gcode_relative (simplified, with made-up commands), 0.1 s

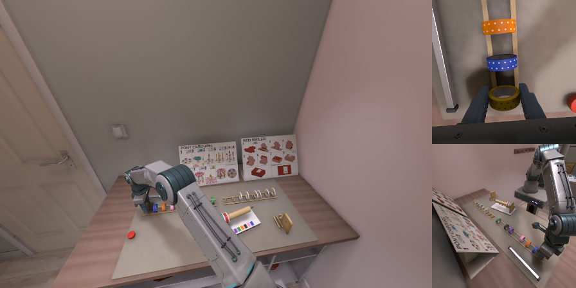R 580 412 54, 0 0 -100, -100 2 0, 43. Base. Camera 14 135 738, 85 -16 -50, -18 -98 0

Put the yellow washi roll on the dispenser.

G91 G1 X-3.1 Y-14.8 Z15.3 A0.0 B0.0 C0.3 S40.0
